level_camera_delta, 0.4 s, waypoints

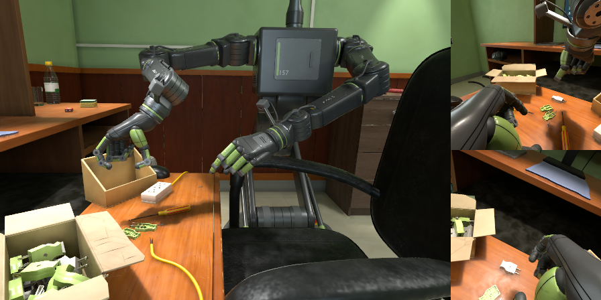R -227 203 606, 2 95 -30, -100 0 -8, 32, tips 16 15 109, 16 79 109, 6 44 75, -10 40 66, -22 39 60. L -7 211 650, -67 73 12, 48 31 82, 33, tips 15 -14 124, 15 -80 126, 6 -44 74, -10 -40 66, -21 -39 60. Camera 342, 0 24 97, 100 -1 0

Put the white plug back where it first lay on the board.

done
